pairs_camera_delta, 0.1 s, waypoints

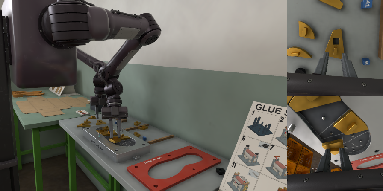R -121 169 878, 7 95 -29, 98 -1 21, 19. L -249 122 1196, -3 98 18, 92 -4 38, 28. Base. Camera 399, 3 -98 -19

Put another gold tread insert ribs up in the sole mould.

R: position x=+0 y=+6 z=+1 rotation rx=+0.2 ry=-0.5 rz=-0.1 grip=-19 | L: position x=-1 y=+9 z=+4 rotation rx=+0.0 ry=+0.0 rz=-0.1 | base forward=+1 left=+0 turn_left=+0.0
